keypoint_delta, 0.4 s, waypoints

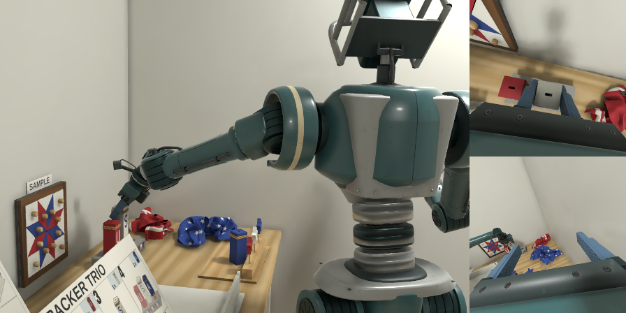R 360 216 1661, -91 7 41, 42 10 90, 110. L -347 437 1481, -56 82 9, 16 0 99, 41. Base. Camera 582, 1 17 99, 100 -3 0

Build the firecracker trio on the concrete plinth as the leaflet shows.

R500500500 L501498500501499506499499492 B500500500
